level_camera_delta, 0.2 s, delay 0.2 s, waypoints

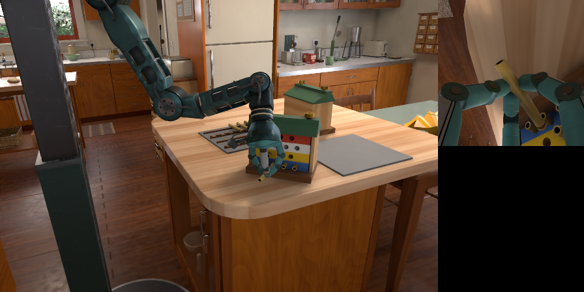R 127 403 807, 14 99 7, 20 -9 98, 10, tips 0 -10 149, 16 9 153, -9 5 149. Base. Camera 1377, -1 37 93, 100 3 0

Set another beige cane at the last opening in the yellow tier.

R556489508490467515490t500505498i483490491m508495495 B500500500
